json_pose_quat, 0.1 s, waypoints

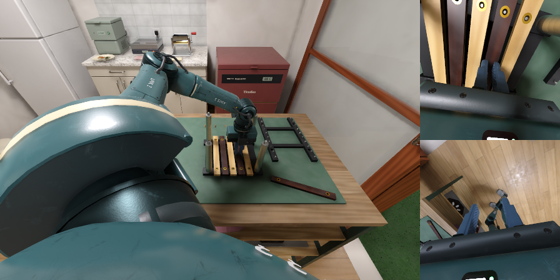R 385 -392 322, 0 1 -100, -73 -68 -1, 46. L 440 415 51, 0 0 -100, 85 -53 0, 10. Base. Head 57 43. Camera 71 68 570, 40 62 -68, 84 -54 0
{"right": {"position": [0.385, -0.392, 0.322], "rotation": [0.004, -0.918, 0.397, 0.003], "gripper": 0.046}, "left": {"position": [0.440, 0.415, 0.051], "rotation": [0.001, -0.876, -0.483, -0.001], "gripper": 0.010}, "base": [0.000, 0.000, 0.000], "head": [0.999, 0.750]}

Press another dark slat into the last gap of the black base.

{"right": {"position": [0.388, -0.391, 0.322], "rotation": [0.003, -0.919, 0.395, 0.004]}, "left": {"position": [0.440, 0.416, 0.035], "rotation": [-0.001, -0.876, -0.483, -0.001], "gripper": 0.011}, "base": [0.000, 0.001, 0.000], "head": [0.997, 0.749]}
